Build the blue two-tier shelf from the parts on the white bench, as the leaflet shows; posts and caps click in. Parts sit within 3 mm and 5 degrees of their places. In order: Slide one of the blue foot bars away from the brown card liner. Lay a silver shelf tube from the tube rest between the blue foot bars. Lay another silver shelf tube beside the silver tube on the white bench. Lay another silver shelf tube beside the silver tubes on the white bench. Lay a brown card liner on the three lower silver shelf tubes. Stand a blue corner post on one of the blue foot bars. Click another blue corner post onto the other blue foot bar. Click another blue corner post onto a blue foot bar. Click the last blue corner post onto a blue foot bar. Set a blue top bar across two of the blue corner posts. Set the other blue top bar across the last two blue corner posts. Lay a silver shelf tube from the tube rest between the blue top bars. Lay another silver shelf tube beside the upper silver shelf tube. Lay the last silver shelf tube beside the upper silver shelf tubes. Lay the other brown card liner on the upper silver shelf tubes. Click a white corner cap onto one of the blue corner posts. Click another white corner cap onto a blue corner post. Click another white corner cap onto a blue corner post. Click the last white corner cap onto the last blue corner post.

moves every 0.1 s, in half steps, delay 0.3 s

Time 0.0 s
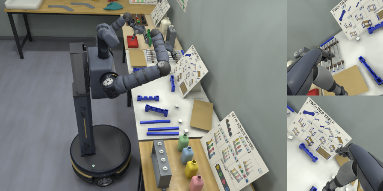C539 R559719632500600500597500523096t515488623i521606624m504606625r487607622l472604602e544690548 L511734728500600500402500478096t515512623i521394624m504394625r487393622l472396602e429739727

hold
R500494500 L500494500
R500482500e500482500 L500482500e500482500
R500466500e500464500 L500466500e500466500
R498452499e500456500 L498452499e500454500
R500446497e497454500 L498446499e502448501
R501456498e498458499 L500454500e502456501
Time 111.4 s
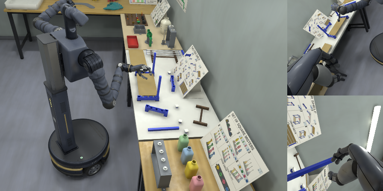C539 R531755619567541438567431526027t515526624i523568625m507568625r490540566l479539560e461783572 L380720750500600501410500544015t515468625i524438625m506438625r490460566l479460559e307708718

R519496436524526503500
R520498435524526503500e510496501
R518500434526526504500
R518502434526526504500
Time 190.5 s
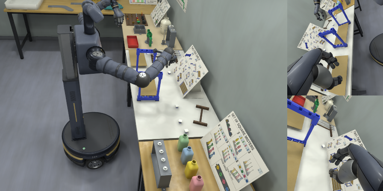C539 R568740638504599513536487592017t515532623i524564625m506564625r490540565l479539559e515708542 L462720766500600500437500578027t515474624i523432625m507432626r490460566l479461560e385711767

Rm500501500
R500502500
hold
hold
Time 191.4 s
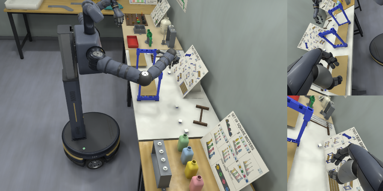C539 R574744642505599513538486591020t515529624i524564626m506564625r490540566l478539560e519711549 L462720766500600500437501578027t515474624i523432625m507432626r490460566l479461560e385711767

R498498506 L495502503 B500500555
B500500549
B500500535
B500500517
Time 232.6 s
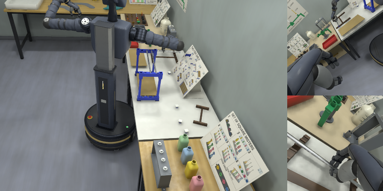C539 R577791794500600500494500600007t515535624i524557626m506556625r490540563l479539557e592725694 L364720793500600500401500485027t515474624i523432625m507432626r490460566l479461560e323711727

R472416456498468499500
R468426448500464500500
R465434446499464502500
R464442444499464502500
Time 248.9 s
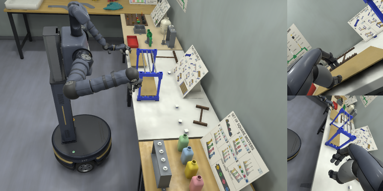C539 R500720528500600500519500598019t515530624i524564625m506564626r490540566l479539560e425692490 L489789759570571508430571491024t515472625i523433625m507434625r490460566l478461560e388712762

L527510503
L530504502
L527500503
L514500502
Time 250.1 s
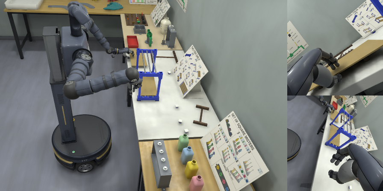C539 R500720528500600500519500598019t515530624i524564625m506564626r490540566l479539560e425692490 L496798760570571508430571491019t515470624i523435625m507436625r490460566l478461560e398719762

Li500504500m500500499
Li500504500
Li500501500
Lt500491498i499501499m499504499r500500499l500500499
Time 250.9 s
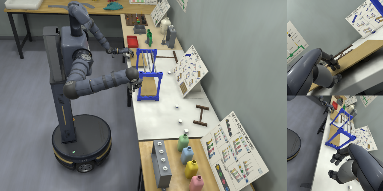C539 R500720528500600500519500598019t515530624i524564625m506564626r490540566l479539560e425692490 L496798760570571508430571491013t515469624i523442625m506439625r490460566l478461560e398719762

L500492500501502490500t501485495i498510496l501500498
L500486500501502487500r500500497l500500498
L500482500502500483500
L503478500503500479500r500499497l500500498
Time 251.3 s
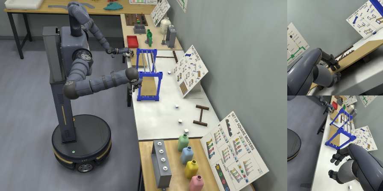C539 R500720528500600500519500598019t515530624i524564625m506564626r490540566l479539560e425692490 L497796760572568509432573492007t516464623i524442625m506440624r490460562l479461556e398719762

L504474501503500476500
L506468502503500479500i499508497m499506497l500499498
L504460501502500483500i498509497m499506498r499499498
L503440500501500490500
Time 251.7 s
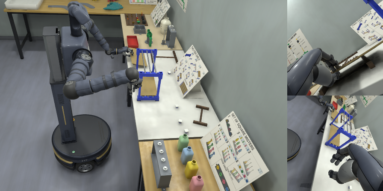C539 R500720528500600500519500598019t515530624i524564625m506564626r490540566l479539560e425692490 L497792760581558509442581494001t515460622i523444624m506444623r490460559l479461554e399721761

L500426500
L498436499t502491497m500507496r500498499l500499499
L500456500
L502478501
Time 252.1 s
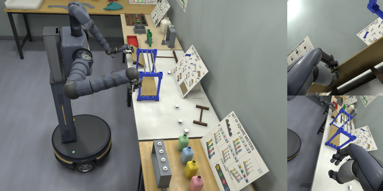C539 R500720528500600500519500598019t515530624i524564625m506564626r490540566l479539560e425692490 L498782760588547510453588495000t515459621i523445624m506445624r490458557l479460552e397720762

hold
hold
hold
hold
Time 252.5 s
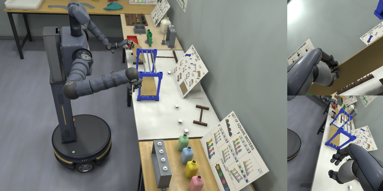C539 R500720528500600500519500598019t515530624i524564625m506564626r490540566l479539560e425692490 L498772760588547510453588495000t515459622i522445624m506445624r490457556l478459551e391714762

hold
hold
L497500500t501491498i499509497
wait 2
L500500500t501489497i499510496m499508497
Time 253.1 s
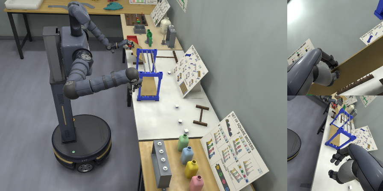C539 R500720528500600500519500598019t515530624i524564625m506564626r490540566l479539560e425692490 L498772760588547510453588495000t515459622i522445624m506445624r490457556l478459551e391715762

hold
hold
Lt501488495i497510496m500509495
Le491510498
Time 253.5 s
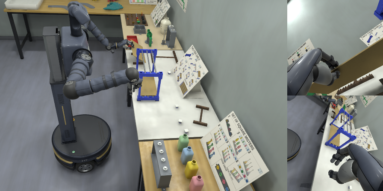C539 R500720528500600500519500598019t515530624i524564625m506564626r490540566l479539560e425692490 L498772760588547510453588495000t515459623i523446625m506445624r490457556l478459551e391714762

hold
Le491512498
Le487514497
hold
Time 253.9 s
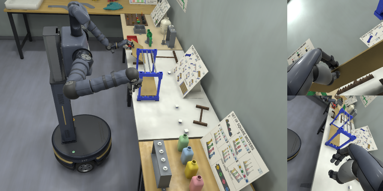C539 R500720528500600500519500598019t515530624i524564625m506564626r490540566l479539560e425692490 L498772760588547510453588495000t515460623i523446625m507446624r490457556l478459551e390715762

Le487512497
hold
Le487514497
hold
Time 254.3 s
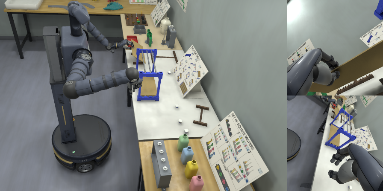C539 R500720528500600500519500598019t515530624i524564625m506564626r490540566l479539560e425692490 L498772761588547510453588495000t515460623i523447625m507446624r490457556l478459551e388717762

Le486514495
hold
Le488514495
Le483520493
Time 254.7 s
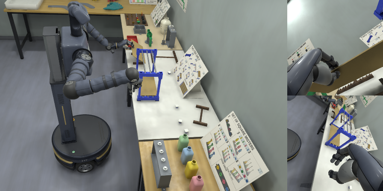C539 R500720528500600500519500598019t515530624i524564625m506564626r490540566l479539560e425692490 L498772760588547510453588495000t515460623i523447625m507446624r490457556l478459551e385720761

Lt502488496m499509495e485522492
L500500500e485520492
Le482524490
Le482522490
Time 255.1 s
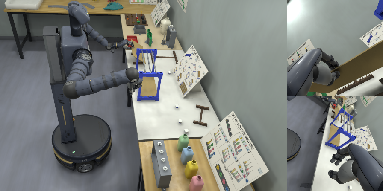C539 R500720528500600500519500598019t515530624i524564625m506564626r490540566l479539560e425692490 L498772760588547510453588495000t515460623i523447625m507446624r490457556l478459551e382724760

hold
hold
hold
L501478498498496499500
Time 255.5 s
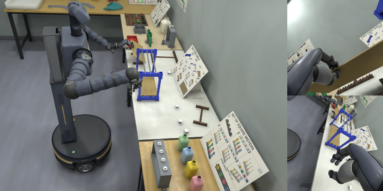C539 R500720528500600500519500598019t515530624i524564625m506564626r490540566l479539560e425692490 L498772760588547510453588495000t515460623i523447625m507446624r490457556l478459551e379728758

L502454494495490496500
L508430485491486495500
L514414478490482494500
L522410463488480492500
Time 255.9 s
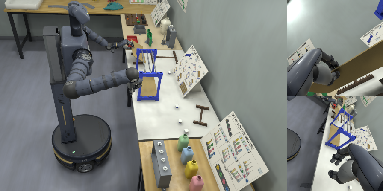C539 R500720528500600500519500598019t515530624i524564625m506564626r490540566l479539560e425692490 L498770760588547511454588494000t515460623i523447625m507446624r490457556l478459551e378727758

L528416450487480494500
L532424440487480494500
L533430433488480492500
L532438424490484494500
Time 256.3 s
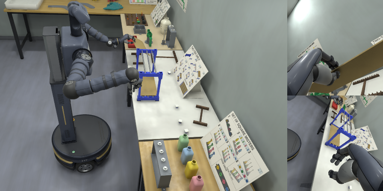C539 R500720528500600500519500598019t515530624i524564625m506564626r490540566l479539560e425692490 L500755757588544518459589483000t515460623i523447625m507446624r490457556l478459551e378722759

L533444417491486495500
L528448413493488496500
L525452411494492498500
L521454409497496497500
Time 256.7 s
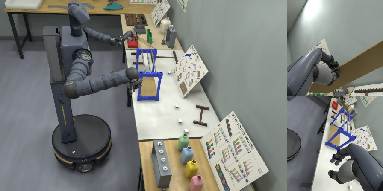C539 R500720528500600500519500598019t515530624i524564625m506564626r490540566l479539560e425692490 L508737741587542527467589467000t515460623i523447625m507446624r490457556l478459551e386737755

L518458407
L517460405500502500500
L514462406502506501500
L509464404504508501500
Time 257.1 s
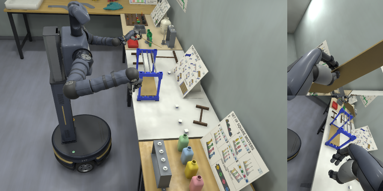C539 R500720528500600500519500598019t515530624i524564625m506564626r490540566l479539560e425692490 L514726722586541531472588461000t515460623i523447625m507446624r490457556l478459551e406753746

L509466404506512502500
L508468403509516505500
L505470403509518505500
L505474403510520506500
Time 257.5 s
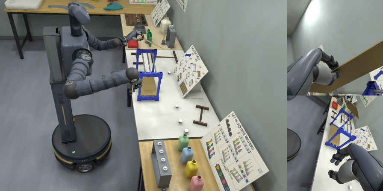C539 R500720528500600500519500598019t515530624i524564625m506564626r490540566l479539560e425692490 L517719703586541530470588463000t515460623i523447625m507446624r490457556l478459551e425760734

L504478402512522505500
L502486401512522505500t503488496m498509495
L502494403512522508500
L502512416512522508500
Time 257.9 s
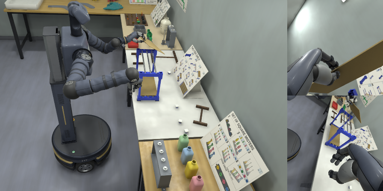C539 R500720528500600500519500598019t515530624i524564625m506564626r490540566l479539560e425692490 L519711679588543521462589474000t515460623i523447625m507446624r490457556l478459551e440759723

L502526435509518505500
L500532460507514504500m501507496
L499532480505510504500
L500522494
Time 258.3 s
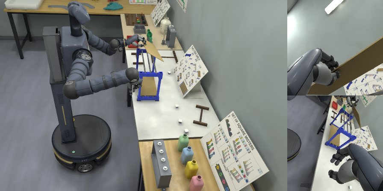C539 R500720527500600500519500598019t515530624i524564625m506564626r490540566l479539560e425692490 L520711657588547511454588489000t515460623i523447625m505447624r490457556l478459551e449757714

L500508497500502500500
L500500500
hold
hold
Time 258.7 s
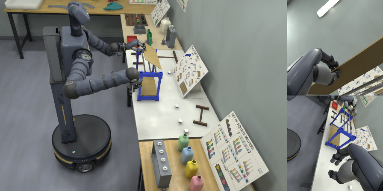C539 R500720528500600500519500598019t515530624i524564625m506564626r490540566l479539560e425692490 L520717651587549506452587496000t515460623i523447625m506447624r490457556l478459551e447759713

hold
L499498502
hold
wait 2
L497510500503502500500
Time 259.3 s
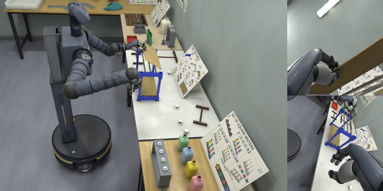C539 R500720528500600500519500598019t515530624i524564625m506564626r490540566l479539560e425692490 L520717651587548506452588496000t515460623i523447625m506447624r490457556l478459551e447759714

L494522500504504501500t501488496m499508496
L494532500
L497536500
L494540500
L490540499
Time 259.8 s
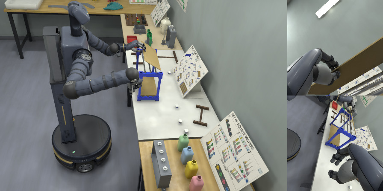C539 R500720528500600500519500598019t515530624i524564625m506564626r490540566l479539560e425692490 L519719651587548506452587498000t515460623i523447625m506447624r490457556l478459551e445759715

L486540498
L484538500
L489536501
L492534501t502486495i499510496
